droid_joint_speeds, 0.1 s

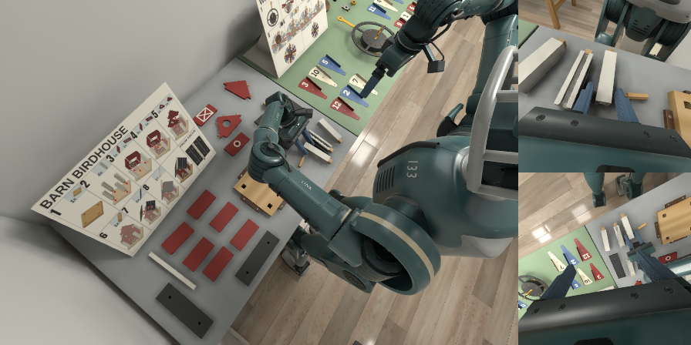R joints 126 43 -90 118 -55 98 -102, 324 -139 317, 0 0 -100, 0 100 0, 110. L joints 79 6 -109 61 -42 89 -119, 363 -20 16, -76 -21 -62, -26 97 0, 38. Torso joints 407. Base. Camera 213 465 819, 22 -32 -92, -66 -75 10

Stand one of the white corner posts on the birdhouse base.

[0.00, 0.00, 0.00, 0.00, 0.00, 0.00, 0.00, 0.00, 0.00, 0.00, 0.00, 0.00, 0.00, 0.00, 0.00, 1.00, 0.000, 0.000, 0.000, 0.00]
